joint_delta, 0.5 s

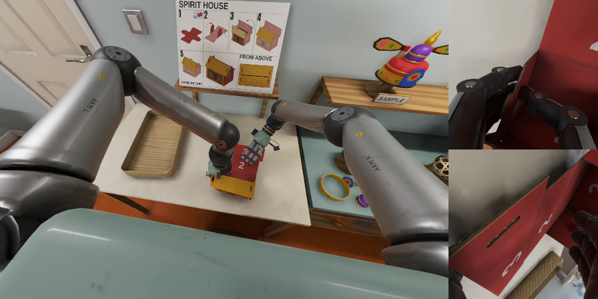R joints 84 4 -134 43 -45 70 -20, 548 -41 60, -52 47 -71, -78 7 62, 112, tips 0 -66 145, 23 64 147, 0 64 146, -23 64 147. L joints 97 15 -119 120 -71 -18 -74, 420 82 91, 20 9 -98, 6 -100 -8, 0, tips 0 2 141, 23 -7 146, 0 -11 148, -23 -16 145. Torso joints 707. Base. Camera 127 12 702, 56 9 -82, 16 -99 0

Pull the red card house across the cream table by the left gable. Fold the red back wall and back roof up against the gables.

R499501502501500497501500t500500500i500500500m500500500 L476504509366521642358501t500481488i500513494m500519492r500509497 B500500500
